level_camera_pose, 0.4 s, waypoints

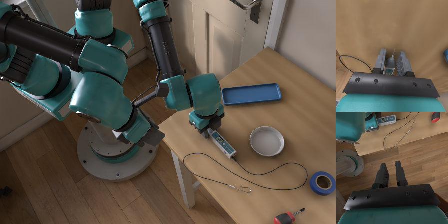R -109 619 341, 45 89 4, 52 -22 -83, 21. L 27 827 464, 4 100 -5, 79 0 61, 29. Camera 842, -10 83 54, 99 12 0
R473655335545589504552478417021 L507707366504600495579500561029

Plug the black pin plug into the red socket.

L507706366504600495579500561000
